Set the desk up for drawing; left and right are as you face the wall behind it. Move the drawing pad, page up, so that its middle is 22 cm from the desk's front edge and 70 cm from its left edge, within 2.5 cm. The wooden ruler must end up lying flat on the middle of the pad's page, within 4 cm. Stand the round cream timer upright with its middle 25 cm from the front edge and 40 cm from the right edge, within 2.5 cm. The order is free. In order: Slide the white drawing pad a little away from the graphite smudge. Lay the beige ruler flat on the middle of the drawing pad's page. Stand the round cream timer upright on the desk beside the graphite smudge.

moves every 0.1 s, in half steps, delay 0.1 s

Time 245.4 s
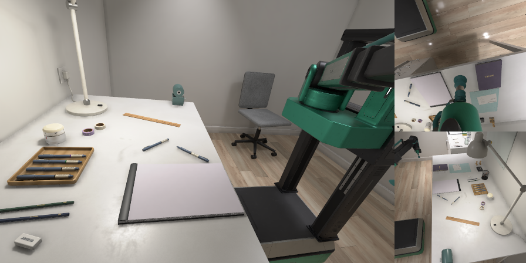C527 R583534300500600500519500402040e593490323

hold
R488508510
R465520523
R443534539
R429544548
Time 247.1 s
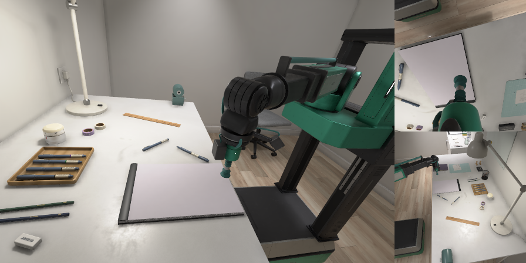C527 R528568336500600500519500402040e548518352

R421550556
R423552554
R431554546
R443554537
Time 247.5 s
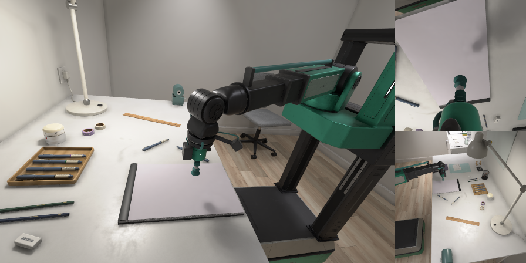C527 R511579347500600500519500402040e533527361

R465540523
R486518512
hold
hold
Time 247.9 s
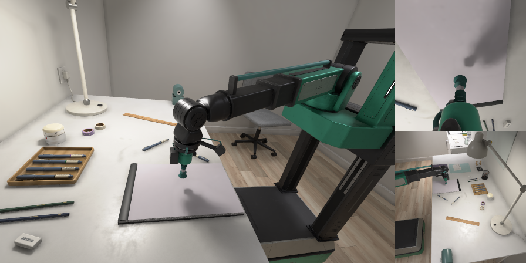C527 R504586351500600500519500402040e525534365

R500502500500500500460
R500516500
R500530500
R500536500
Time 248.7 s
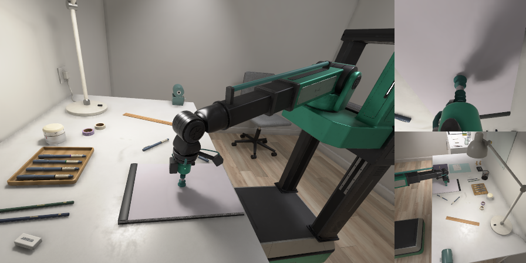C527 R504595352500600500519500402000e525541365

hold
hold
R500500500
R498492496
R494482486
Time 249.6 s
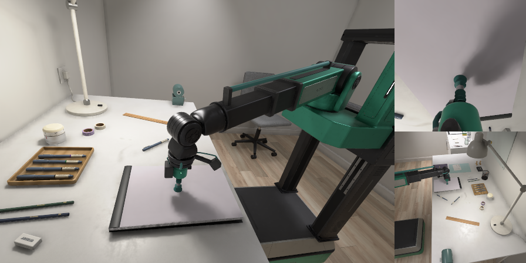C527 R501593344500600500519500402000e522541360

R474496435
R477502445
R485492466
R493498480
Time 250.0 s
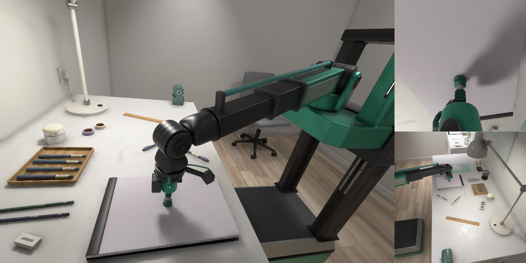C527 R496594331500600500519500402000e517541347

R498502492
hold
hold
hold
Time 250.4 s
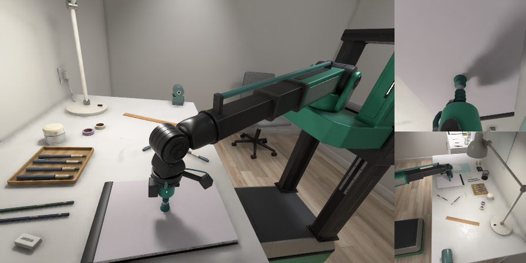C527 R496594329500600500519500402000e515542345

hold
R500494502500500500530
R500512502
hold
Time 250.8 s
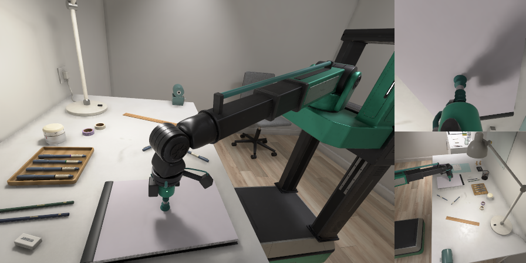C527 R496594330500600500519500402000e515541345

hold
hold
R500482502
R500454504
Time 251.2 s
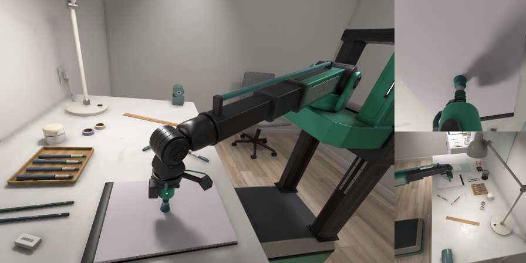C527 R496595330500600500519500402040e515543345

R493436524500502500500
R485434554500504500500
R478450581500506500500
R473472597500506500500
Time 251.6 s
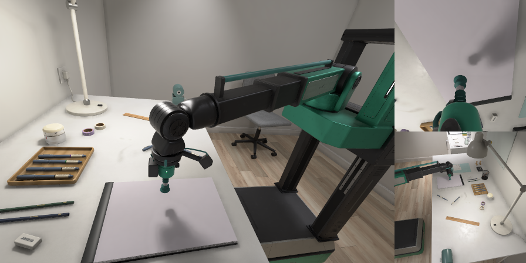C527 R493583337500600500517500401040e514533350

R471490605500508500500
R469498605500508500500
R469500605500508500500
R471502605502508500500
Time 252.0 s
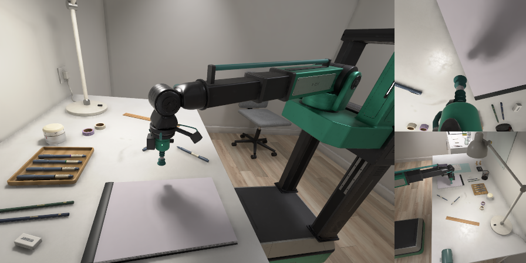C527 R487581359500600499511499401040e510530369

R471502607502510500500
R471500603500510500500
R469498605500510500500
R469500605502510500500
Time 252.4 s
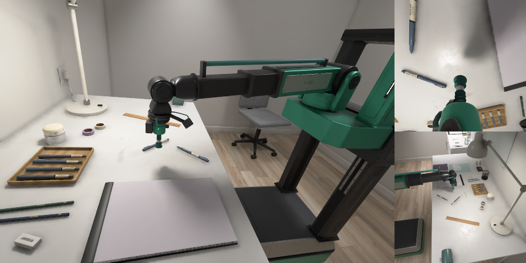C527 R481581381500600499505499400040e504530388

R469500607502510500500
R471500607500510500500
R471500603500508502500
R469500605500508502500
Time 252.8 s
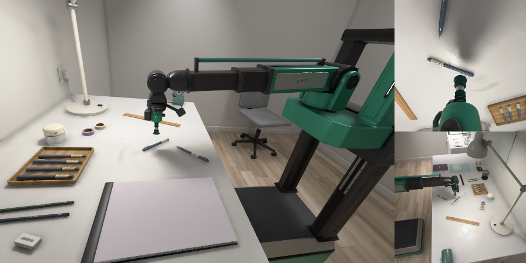C527 R474581403500600499497499400040e499530407

R471500603502510500500
R471500603502510500500
R469500607500510500500
R469500605500508500500
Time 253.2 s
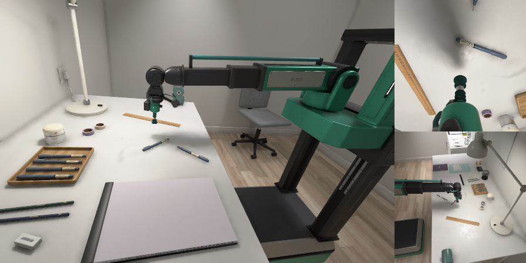C527 R467581425500600500491500400040e493530426

R471500605502508500500
R471500605502508500500
R471506603500508500500
R471514601500508500500
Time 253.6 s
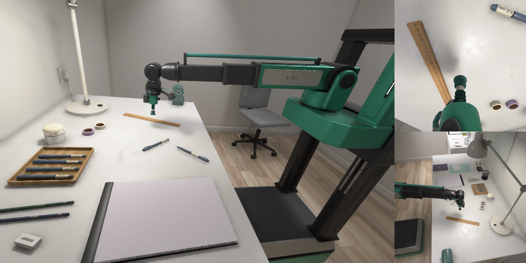C527 R461581447500600500485500401040e486530445

R474526591500506500500
R480538570502504500500
R487536542
hold
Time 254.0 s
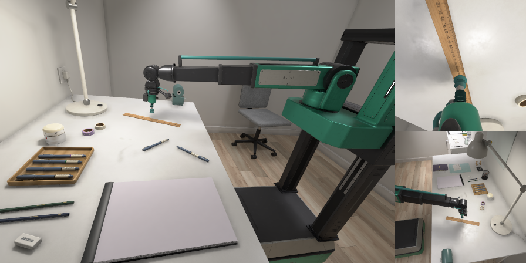C527 R455587464500600500481500402040e481534461

R500504504500500500500
hold
R500500500500500500460
R500508498
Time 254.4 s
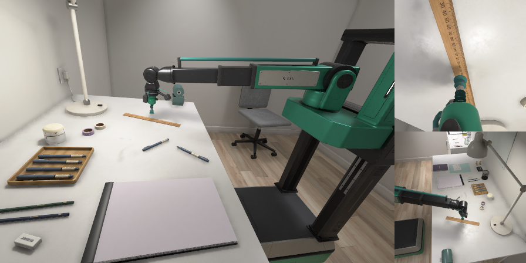C527 R455588465500600500481500402040e480537463

R500524500
R500536500
R498538500
R498532500
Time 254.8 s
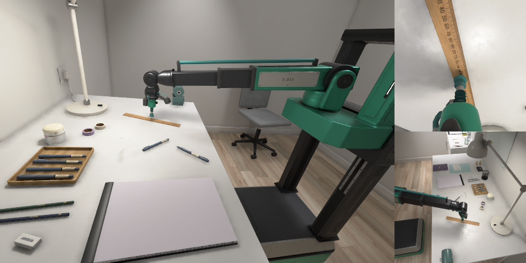C527 R455594465500600500481500402000e480540463

R500526500
R500516500
R500506500
R500492500
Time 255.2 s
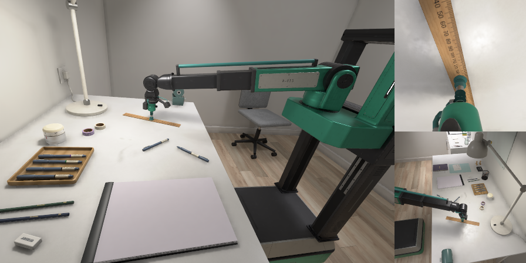C527 R455598465500600500481500402000e480545463

R500468500
R504448488
R511440470
R511460470
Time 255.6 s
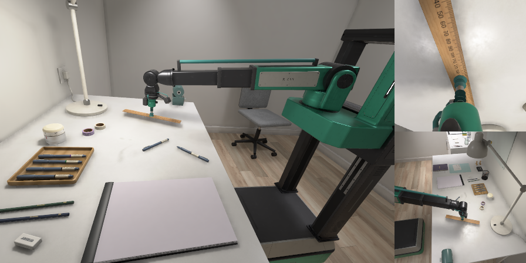C527 R456590464500600500481500402000e480540462

R504480484
R500496496
hold
hold
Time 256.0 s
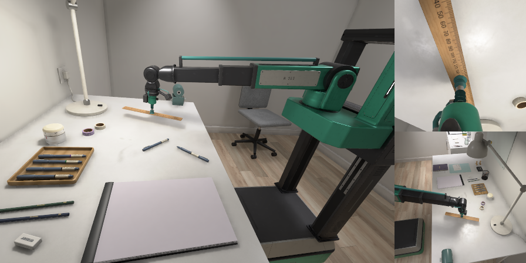C527 R457586460500600500481500402000e482535459

R506500482500498500500
R515498452500496500500
R524498425500494500500
R530498407500492500500
R533498401500492500500
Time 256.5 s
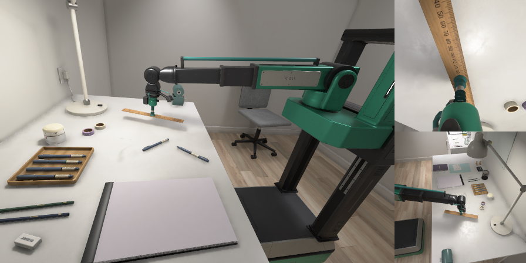C527 R460586452500600500483500401000e485535451

R533498395498490500500
R533498397498490500500
R533498395498490500500
R535496395500490500500
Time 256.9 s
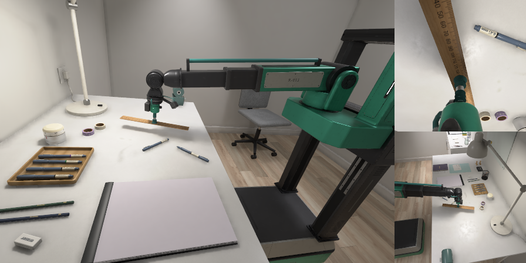C527 R467586431500600500490500401000e492534433

R535496395500488500500
R533496397500488500500
R533498397498488500500
R533498395498490500500
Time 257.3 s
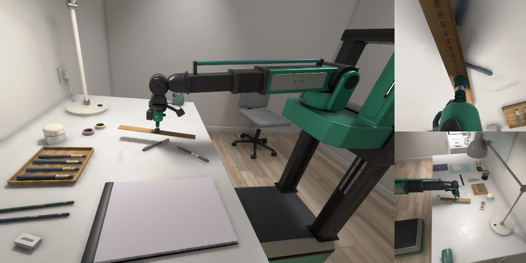C527 R474585409500600500498500400000e499534414

R533498397500490500500
R533498397500488500500
R533498397500488498500
R533496395498488498500
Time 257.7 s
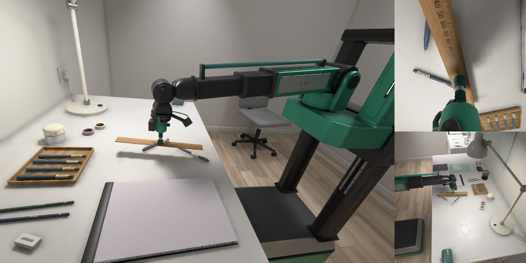C527 R481585387499600500506500400000e505533396

R533496395498490500500
R533498397500490500500
R533498399500490500500
R533498395498490500500
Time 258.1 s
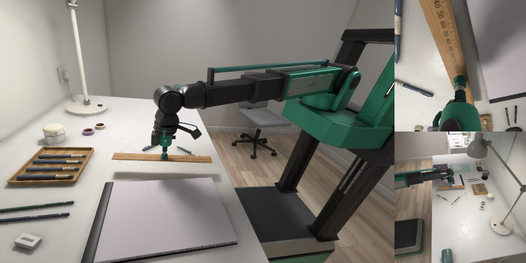C527 R489584365500600500514500401000e511533377

R533496397498490500500
R533500399500492500500
R533508401500494500500
R526526419500496500500
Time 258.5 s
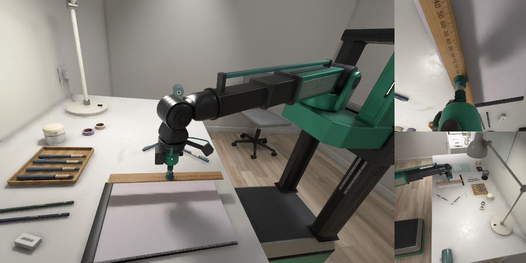C527 R496584344500600500521500402000e517533358

R517544444
R509550472
R502542488
R500528498
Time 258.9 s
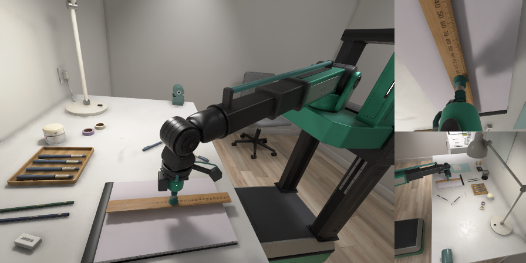C527 R501592331500600500522500403000e520539346

hold
R500502502
hold
R500502500500500500530
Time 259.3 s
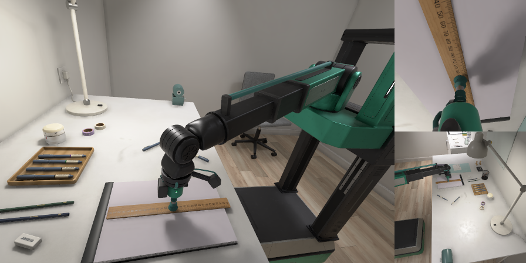C527 R501595331500600500522500403000e520542346

hold
hold
hold
hold
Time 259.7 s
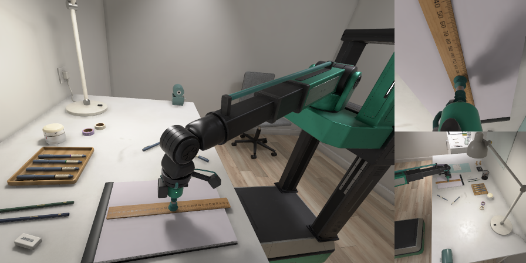C527 R501595331500600500522500403040e520542346

hold
hold
R498482502
R494454504
R478434513
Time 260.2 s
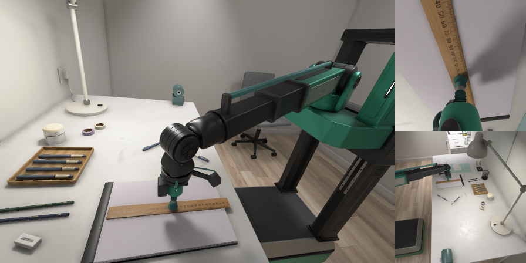C527 R500593331500600500522500403040e520542346

R451430529
R427444542
R411464550
R407480552
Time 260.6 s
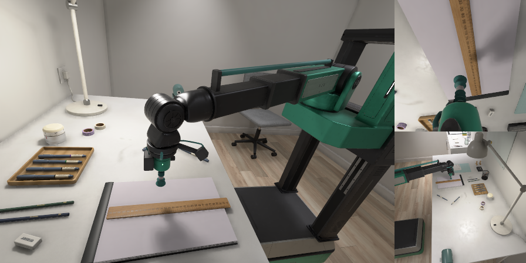C527 R489580337500600500522500403040e512530351

R403486553
R401488555
R403490555
R405490556
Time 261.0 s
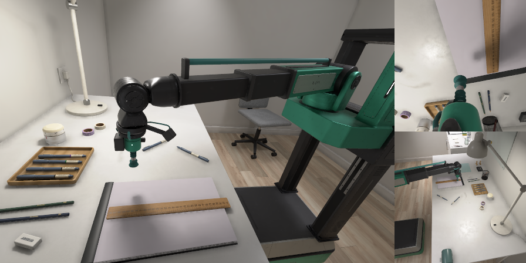C527 R468577348500600500522500403040e493527359

R405490556
R405488554
R401488555
R401488555
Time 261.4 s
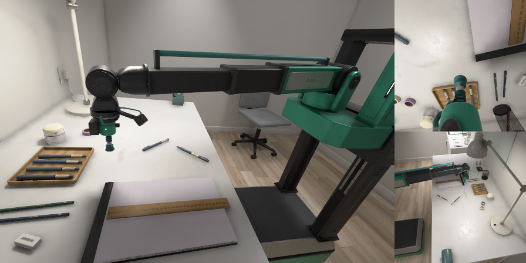C527 R448575360500600500522500403040e473525369

R403488555
R403488555
R405490554
R401488555
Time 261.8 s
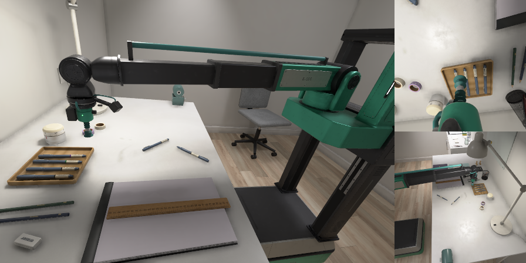C527 R427572371500600500522500403040e453523378

R401488555
R403488555
R405490556
R405494554
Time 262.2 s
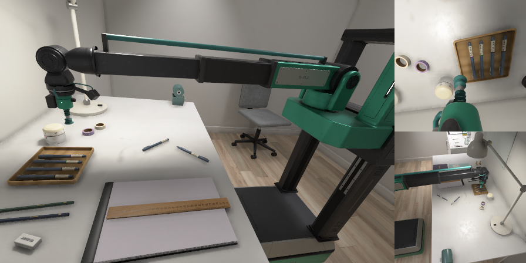C527 R406570382500600500522500403040e433521388

R403498555
R415510548
R429524540
R455524525
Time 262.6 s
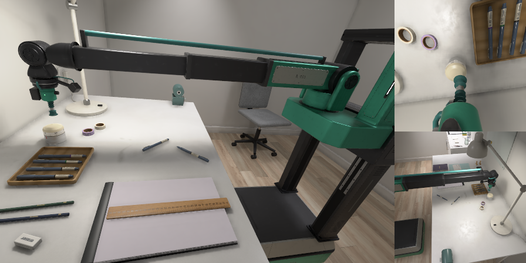C527 R387571393500600500522500403040e413521397

hold
R498502502
hold
R500500500500500500460
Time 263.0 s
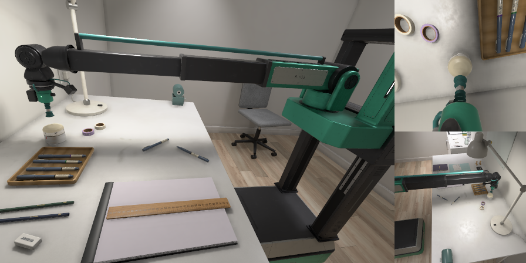C527 R383573395500600500522500403040e408524400

R500510500
R500524500
R500536500
R500536500
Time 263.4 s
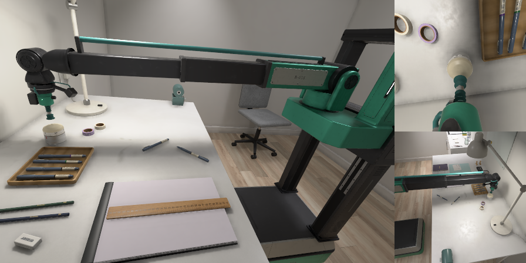C527 R383576395500600500522500403000e408526400

R500532500
R500528500
R500518500
hold
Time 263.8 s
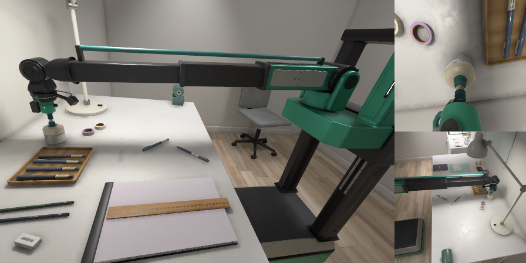C527 R383583395500600500522500403000e408532400

R500488500
R500468502
R510448508
R526442517
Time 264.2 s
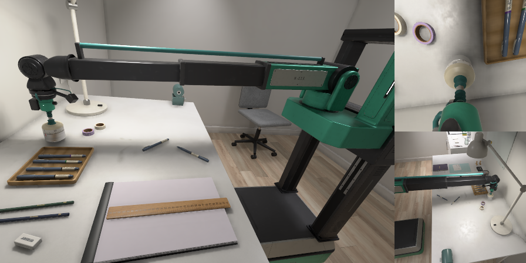C527 R383579395500600500522500403000e408530400

R528458517
hold
hold
hold
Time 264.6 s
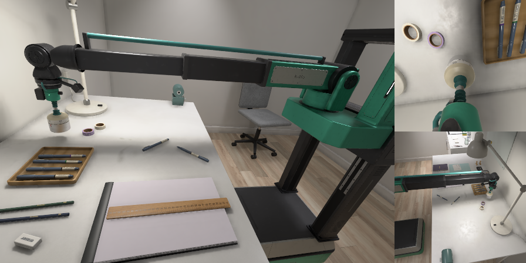C527 R387572398500600500522500403000e412523402

R504498504
R528498519
R555498535
R577498550
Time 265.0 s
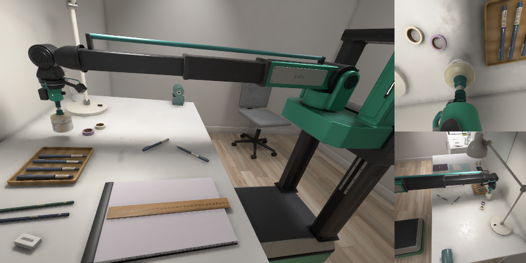C527 R390572400500600500522500403000e414523404

R589498558
R592500562
R592500562
R594498562
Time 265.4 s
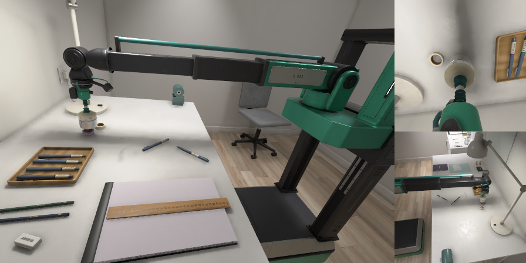C527 R408572412500600500522500403000e431523414

R594498560
R594498562
R594498562
R592498562
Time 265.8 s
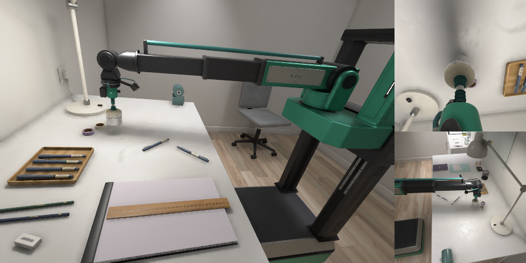C527 R428572426500600500522500403000e451523427

R592500562
R592500560
R592500562
R590502560
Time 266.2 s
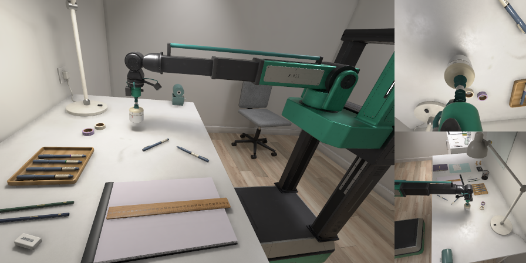C527 R447572439500600500522500403000e470523439

R587510558
R567528544
R547544531
R524546515
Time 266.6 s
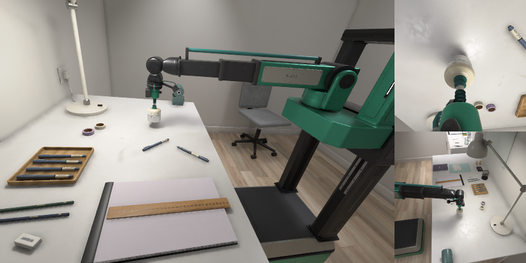C527 R463576450499600500522500403000e487525449

R508536504
R502522500
hold
hold
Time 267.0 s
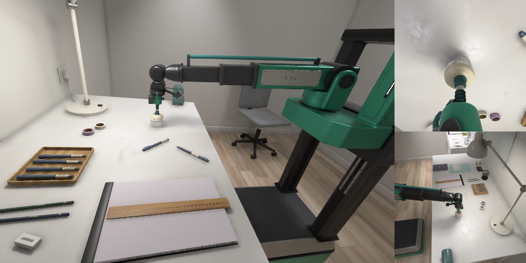C527 R465583451500600500522500403000e490532451

R500502500500500500530
hold
hold
hold
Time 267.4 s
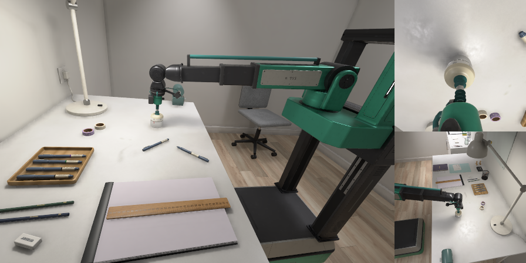C527 R465583451500600500522500403000e490532451

hold
hold
R500484500
R502456500
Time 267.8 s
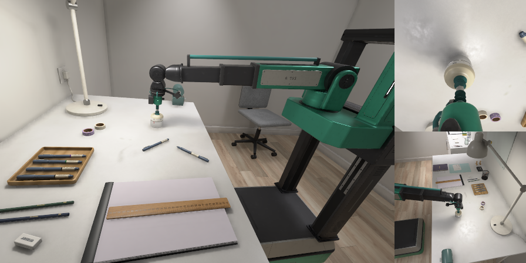C527 R465583451500600500522500403040e490532451

R514428500
R532410499
R546414499
R552428499
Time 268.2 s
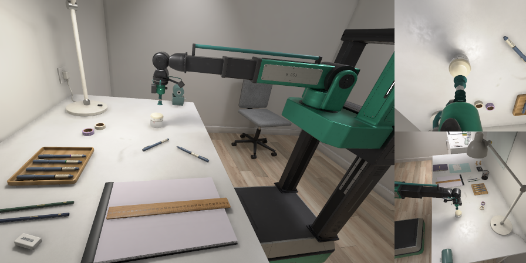C527 R469567451500600500522500403040e493520451

R542454499
R522478501
R504496500
hold
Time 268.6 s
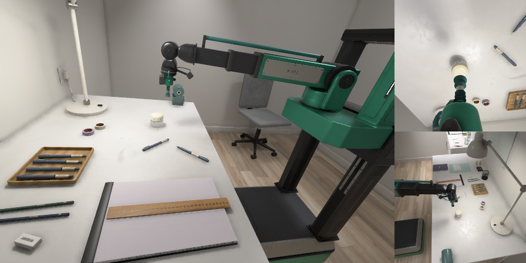C527 R476559451500600500522500403040e502511451

hold
hold
hold
hold
